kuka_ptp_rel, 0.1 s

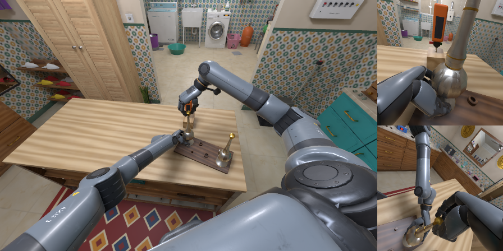R joints 40 56 -30 95 96 -79 -50, 577 -205 276, 0 0 -100, 12 99 0, 15, tips 17 28 123, 25 61 124, 6 59 125, -13 42 57. L joints 55 -3 -78 34 95 -13 23, 582 -199 27, -25 -64 -73, -95 29 7, 24, tips 21 -18 124, 26 -74 125, 6 -44 69, -13 -42 61. Torso joints 784. Base. Camera 118 -27 740, 61 -24 -75, -37 -93 0

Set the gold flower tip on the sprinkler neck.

R: PTP_REL {A1 -0.01, A2 -0.05, A3 -0.04, A4 -0.11, A5 -0.03, A6 0.03, A7 -0.09}
R: GRIP(0.4)
L: PTP_REL {A1 0.01, A2 -0.11, A3 0.24, A4 -0.21, A5 0.07, A6 -0.09, A7 -0.30}
L: GRIP(9.8)
